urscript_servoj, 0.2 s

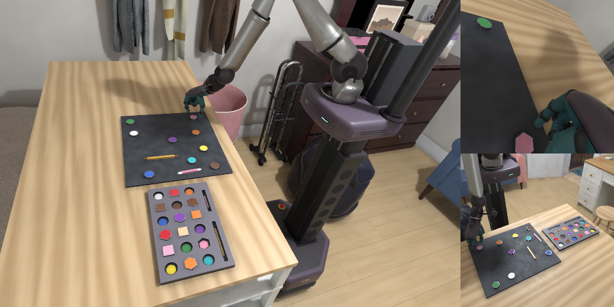R joints 35 54 5 104 45 -19 -32, 507 -283 943, 0 0 -100, 66 -75 0, 29, tips 15 17 125, 15 77 126, 6 44 74, -10 40 66, -21 39 59. Torso joints 851. Base. Camera 787 699 1591, -34 -69 -64, -93 33 14
servoj([0.6023, 0.9378, 0.0944, 1.8158, 0.7881, -0.3401, -0.5633])
rq_move(179)
set_thumb([0.015, 0.017, 0.125])
set_index([0.015, 0.077, 0.126])
set_middle([0.006, 0.044, 0.074])
set_ring([-0.010, 0.040, 0.066])
set_little([-0.021, 0.039, 0.059])
set_torso([0.851])
set_base([0.000, 0.000, 0.0000])

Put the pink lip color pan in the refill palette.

servoj([0.6189, 0.9825, 0.1151, 1.7989, 0.7538, -0.3693, -0.5427])
rq_move(198)
set_thumb([0.015, 0.022, 0.125])
set_index([0.015, 0.072, 0.126])
